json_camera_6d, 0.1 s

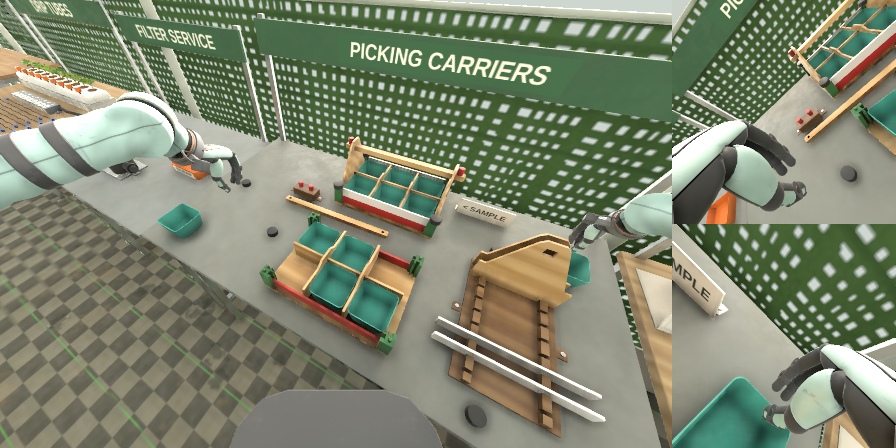R 635 54 615, -7 74 67, 53 -54 66, 15, tips 12 25 104, 18 53 105, 3 53 105. L -240 -92 532, -1 67 75, -34 70 -63, 18, tips 13 -24 104, 18 -55 106, 3 -55 105. Base. Head 0 42. Camera 578, 0 -66 -75
{"right": {"position": [0.635, 0.054, 0.615], "rotation": [-0.844, -0.403, 0.354, 0.531, -0.536, 0.656], "gripper": 0.015, "thumb": [0.012, 0.025, 0.104], "index": [0.018, 0.053, 0.105], "middle": [0.003, 0.053, 0.105]}, "left": {"position": [-0.240, -0.092, 0.532], "rotation": [0.941, 0.257, -0.222, -0.339, 0.700, -0.628], "gripper": 0.018, "thumb": [0.013, -0.024, 0.104], "index": [0.018, -0.055, 0.106], "middle": [0.003, -0.055, 0.105]}, "base": [0.000, 0.000, 0.000], "head": [-0.001, 0.734]}

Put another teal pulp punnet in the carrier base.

{"right": {"position": [0.637, 0.063, 0.627], "rotation": [-0.839, -0.408, 0.359, 0.538, -0.531, 0.654], "gripper": 0.015, "thumb": [0.012, 0.025, 0.104], "index": [0.018, 0.053, 0.105], "middle": [0.003, 0.054, 0.105]}, "left": {"position": [-0.240, -0.093, 0.532], "rotation": [0.941, 0.257, -0.222, -0.339, 0.699, -0.629], "gripper": 0.019, "thumb": [0.013, -0.023, 0.105], "index": [0.018, -0.055, 0.105], "middle": [0.003, -0.055, 0.105]}, "base": [0.000, 0.000, 0.000], "head": [-0.001, 0.734]}
